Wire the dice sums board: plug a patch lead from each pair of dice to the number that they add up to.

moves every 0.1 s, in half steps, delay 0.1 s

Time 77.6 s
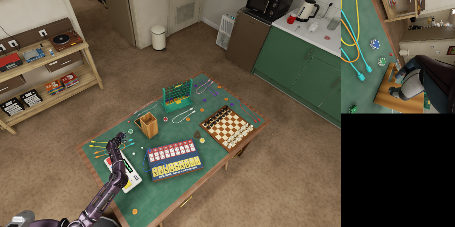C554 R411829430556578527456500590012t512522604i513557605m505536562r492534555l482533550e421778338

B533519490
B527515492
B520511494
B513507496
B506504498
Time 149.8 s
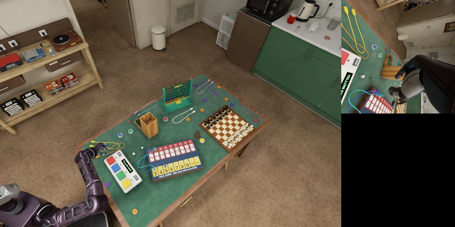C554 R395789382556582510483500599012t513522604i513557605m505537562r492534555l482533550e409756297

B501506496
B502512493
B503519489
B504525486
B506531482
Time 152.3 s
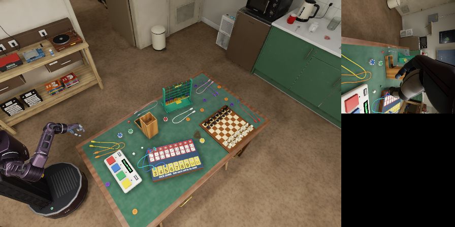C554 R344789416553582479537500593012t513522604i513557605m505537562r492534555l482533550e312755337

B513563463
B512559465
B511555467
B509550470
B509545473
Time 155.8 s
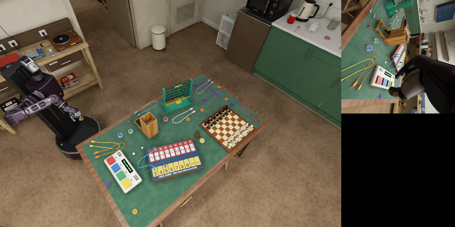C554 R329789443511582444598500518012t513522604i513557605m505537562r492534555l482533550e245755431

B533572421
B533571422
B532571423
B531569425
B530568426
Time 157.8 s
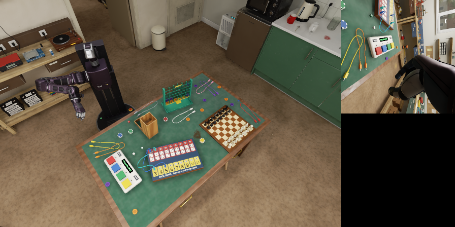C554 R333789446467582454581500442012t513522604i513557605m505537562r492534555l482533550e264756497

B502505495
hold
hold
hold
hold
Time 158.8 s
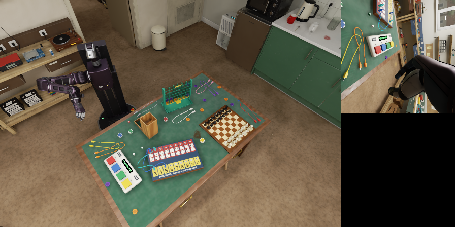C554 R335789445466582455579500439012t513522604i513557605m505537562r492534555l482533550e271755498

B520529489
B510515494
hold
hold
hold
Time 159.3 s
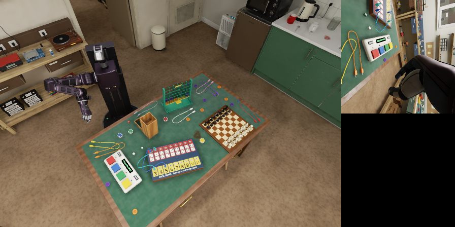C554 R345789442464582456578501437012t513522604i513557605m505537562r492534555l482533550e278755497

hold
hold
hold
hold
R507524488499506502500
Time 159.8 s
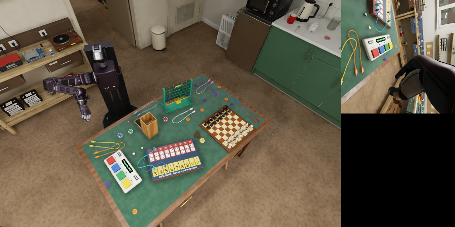C554 R344789442464582456578500437012t513522604i513557605m505537562r492534555l482533550e277755497

R517552471497512503500
R524582452497520505500
R526596443495522505500
R525602439496524507500e569528450
R527604439494524508500e576532451
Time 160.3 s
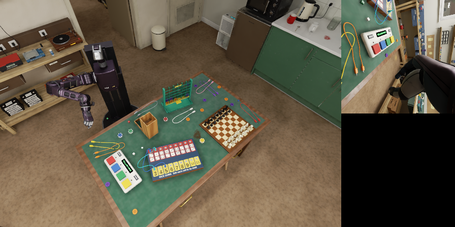C554 R347802435457580459570501429012t513522604i513557605m505537562r492534555l482533550e285758490

R527602439493526506500e580542452
R527602439493526506500e583554453
R527604439493524506500e584562459
R527602439493524506500e586570465
R527602439493524506500e592576471
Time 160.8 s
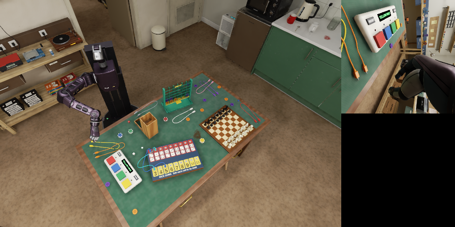C554 R352827420445576466554502416012t513522604i513557605m505537562r492534555l482533550e305769479

R526598441493524506500e594578481
R522586451495520505500
R517566462495516503500
R511538478
hold
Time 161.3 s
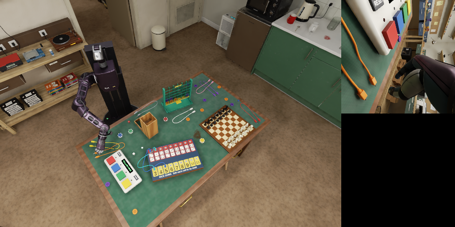C554 R357849407436572475538501407012t513522604i513557605m505537562r492534555l482533550e326787475

hold
hold
hold
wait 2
R500496500
hold
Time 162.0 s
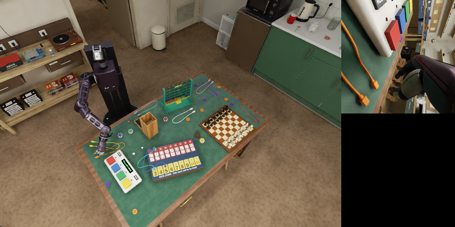C554 R358850406436572475537500407012t513522604i513557605m505537562r492534555l482533550e327789475

hold
hold
R486522502500496500500
R475544500500492500500
R473562501
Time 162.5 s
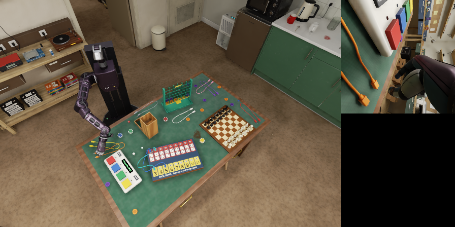C554 R356853405436572474538500407012t513522604i513557605m505537562r492534555l482533550e327789475

R484558502500496500500e484546500
R495550503e496544501
R499538502
R500520500498498501500
hold
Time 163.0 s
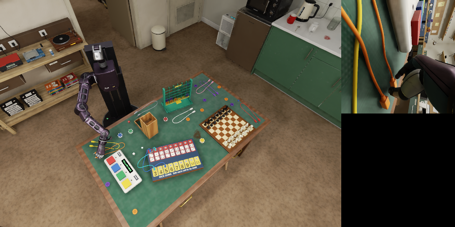C554 R353865405437572472540500408012t513522604i513557605m505537562r492534555l482533550e324798474

hold
R501500502t500504500i500496500
hold
Rt500504500i500495500
Rt501504500i501494500
Rt501504500i501494500
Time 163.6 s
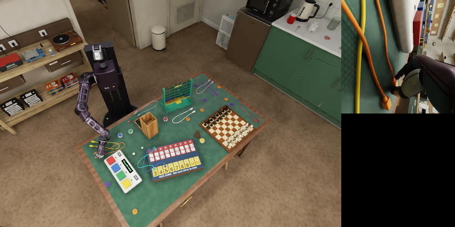C554 R353865405437572471541500409007t512525604i513554606m505537562r492534555l482533550e324799475

Rt500504500i501493499
Rt500504500i501492499
Rt500501500i501496499
Rt501506498i502491497m500500499r500500499
Rt501511496i502487495m500500497r500500497l501500498
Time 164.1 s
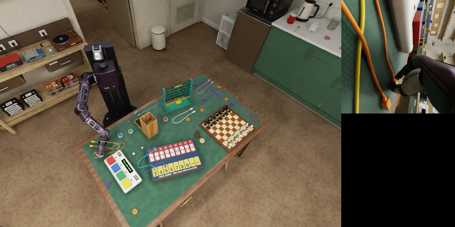C554 R353865405437572471541499409002t512528605i513550606m505537562r492534555l482533550e324799474

Rt502514495i503484494
Rm500500497
Rm500500497r500500498l501500498
Rr500500498
Rm500500497r500500498l500500498
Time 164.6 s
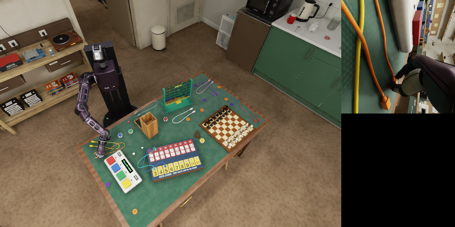C554 R353865405437572471541499409001t513530604i514549606m505537559r492534552l483533548e324799474

hold
R503488503m500500498r500500498l500500498
R501464504m500500498r500500498
R499434504500502494500t501511496i501487495m500500498l500501498
R495416505502506483500t501507498i500491497m500500498r500501498
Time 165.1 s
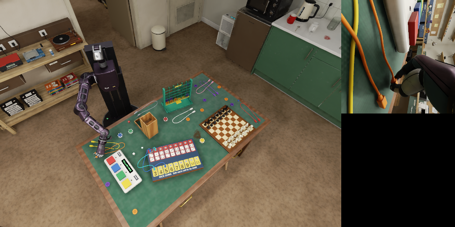C554 R353861405437572471541500409001t513530604i515549606m505537555r492534549l482533545e323797474

R493414506503508472500t501506498i500493498m500501499r500501499e449444501
R489418507503510464500t502508498i501492498r500501500l500501500e441444505
R490424509504512460500t502509497i502490497r499501500
R490426509504512460500t501507498i501493498l500501500
R490428509504512460500t501508498i501491497m500500501
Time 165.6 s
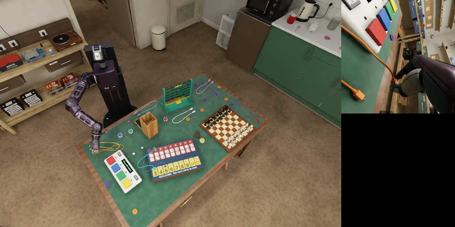C554 R352842407456587477533492406001t513529604i514549606m505538553r492535548l482534544e311785475

R488428509504510460500t501506498i501493497
R488430509503510458500r500500501l500500501
R488428509503512458500i501493498
R490430509504512460500t500507498m500499501
R488430509504512460500e453480519
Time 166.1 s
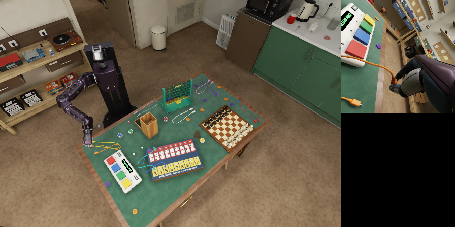C554 R350826409486597482520485403002t514529604i513549606m505538554r491535549l481535544e297780478

R488432509504510460500
R488430509503510458500
R490432511504510460500
R488430509504512460500
R488430509504512460500
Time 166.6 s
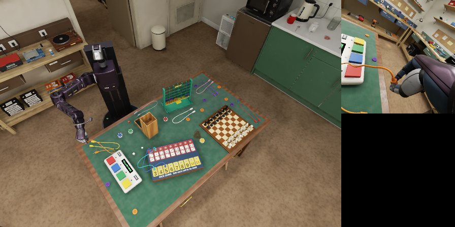C554 R348808411521597485505484401001t513529604i513549606m505537555r491535549l481535544e285776483

R488432509502512460500
R490434511501510458500
R490434511503510458500e468494521
R489434511503510458500
R489432511504512460500
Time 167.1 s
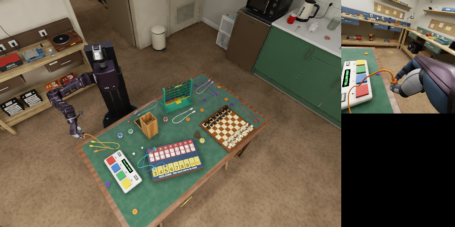C554 R346794412548586485492487401001t513529604i513549606m505537555r491535549l481535544e279776487

R490432511504512460500
R490434511504510460500
R490434511503510458500
R490434511503510458500
R492432510503510464500
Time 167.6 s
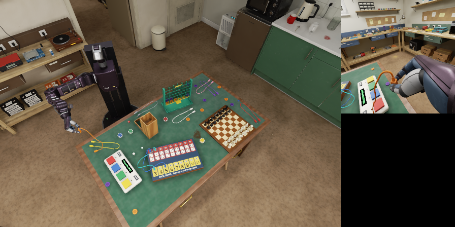C554 R344777414573566481479495402001t513529604i513549606m505537555r491535549l481535544e274775491

R496430509501508473500
R498434507500506484500e502478506
R499440504500502492500
R501448504
R502452501
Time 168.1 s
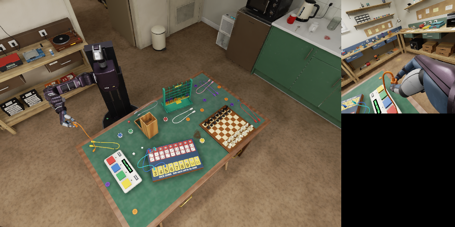C554 R343762415582553478474500403001t513529604i513549606m505537555r491535549l481535544e273772492

R502452501
R502454501
R503448503
R501438504
R501422504
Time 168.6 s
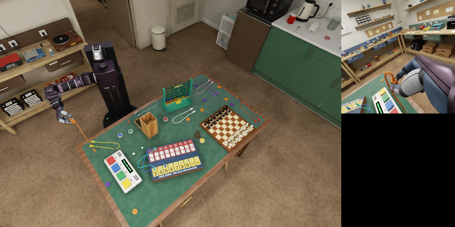C554 R343750415582553478475500403001t513529604i513549606m505537555r491535549l481535544e277767491

R501404504
R494400508
R482410517e534444512
R469436525501502502500t501507498l501500500
R458464530
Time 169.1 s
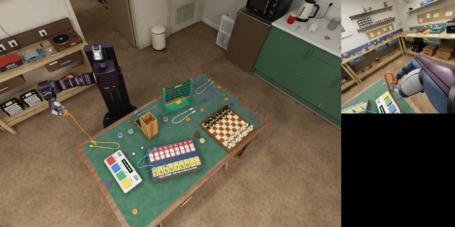C554 R340728418582553479475500403001t513529604i513549606m505537555r491535549l482535545e287754492

R454486531501500504500
R453496531499500504500
R449498534499500504500e456498528
R444498540501500504500e450498538
R439498543501498504500e449496543
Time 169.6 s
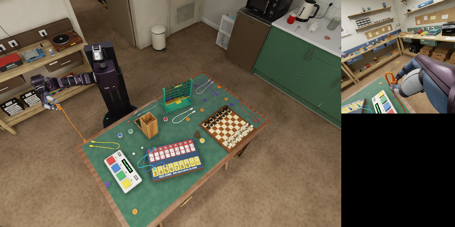C554 R329727424580556478474500403001t513529604i513549606m505537555r491535549l482535544e281754496

R436498546e449500543
R437500542t501508498e453502542
R444500538t501507498e460504536
R451500534
R456498530
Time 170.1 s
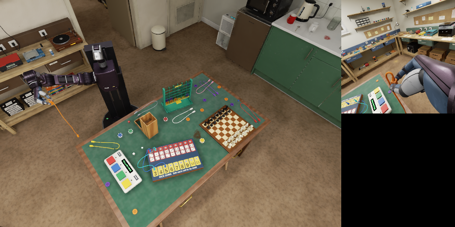C554 R314727433580557479475499403001t513529604i513549606m505537555r491535549l482535544e269754506

R458498530
R462498527
R469500523
R479500516
R488500509
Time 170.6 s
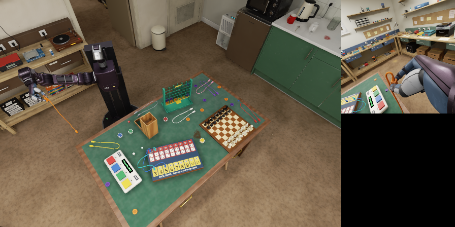C554 R305727439580557479475499403001t513529604i513549606m505537555r491535549l482535544e263757510

R497498505501500502500
hold
hold
R502500501
hold
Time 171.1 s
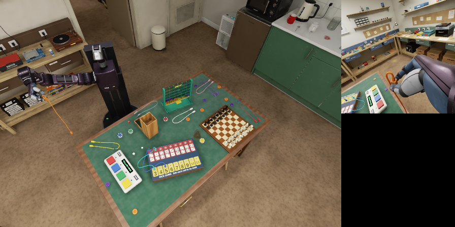C554 R304727440579557479475500403001t513529604i513549606m505537555r491535549l482535544e263757511

hold
hold
hold
B499498502
B498494506
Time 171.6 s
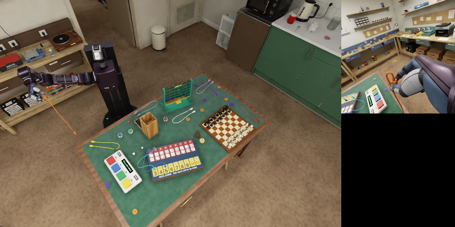C554 R303727440579557479475500403001t513529604i513549606m505537555r491535549l482535544e263757511

B496490511
B494485515
B493481519
B492477524
B490473529
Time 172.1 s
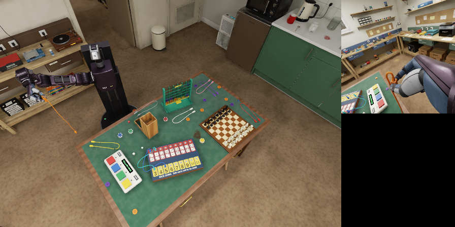C554 R303727438580557483480500402001t513529604i513549606m505537555r491535549l482535544e260757507

B488468533
B487464536
B486460540
B486458544
B484454548
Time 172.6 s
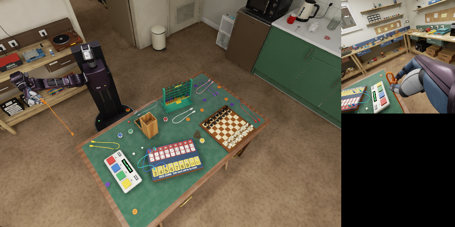C554 R303727433582557493492500400001t513529604i513549606m505537555r491535549l482535544e251757497

B483450551
B482446555
B482444557
B481442559
B480440562
